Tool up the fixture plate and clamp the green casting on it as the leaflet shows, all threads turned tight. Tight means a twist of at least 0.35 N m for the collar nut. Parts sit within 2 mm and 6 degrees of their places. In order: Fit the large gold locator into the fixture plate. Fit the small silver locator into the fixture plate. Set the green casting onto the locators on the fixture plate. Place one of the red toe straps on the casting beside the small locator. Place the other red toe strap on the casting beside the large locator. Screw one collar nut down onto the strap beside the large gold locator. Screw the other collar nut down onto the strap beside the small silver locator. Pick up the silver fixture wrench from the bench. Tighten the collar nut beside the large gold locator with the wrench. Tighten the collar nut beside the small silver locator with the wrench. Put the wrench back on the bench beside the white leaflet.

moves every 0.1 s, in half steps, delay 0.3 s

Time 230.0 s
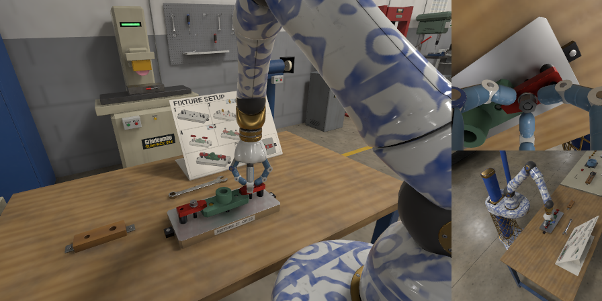C524 R514594398500600500587500450028t500478633i519511633m482511633e518478337

R500498500499384502500
R502500501501384503500
R500500500501384503500
R500498500501384503500
R500498500499384502500
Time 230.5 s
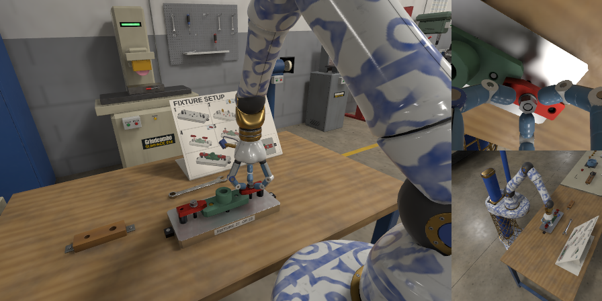C524 R514594398500600500590500543028t500478633i519511632m482511633e527475341

R502500501499384502500
R500500500499382502500
R500500500501384503500
R500500500501384503500
R500500500499384502500
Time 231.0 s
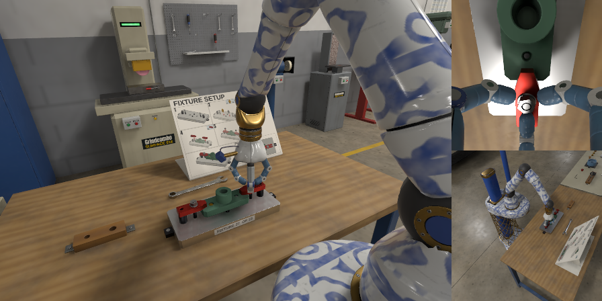C524 R514594398500600500507500600027t500478633i518511632m482511633e535474344

R500500500500384500500
R500500500499384502500
R500500500499384502500
R500500500501384503500
R500500500501384503500
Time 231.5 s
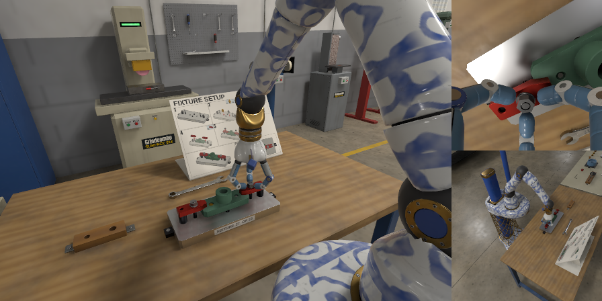C524 R514594398500600500411500545027t500478633i518511632m482511633e543474348

R500500500499382502500
R500500500499382502500
R500500500499384502500
R501500498501384503500
R500500500501388503500
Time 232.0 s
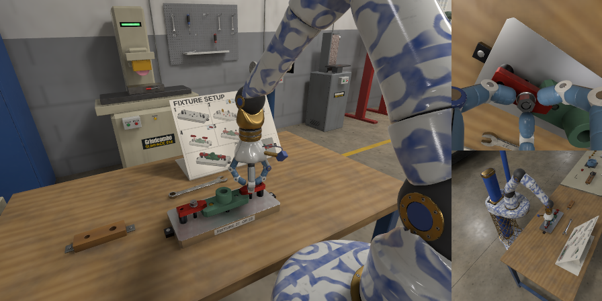C524 R514595398500600500412500452027t500478633i518511632m482511633e551475352

R500500500499410502500
R500500500500438500500
R500500500500468500500
R501500498500488500500
hold
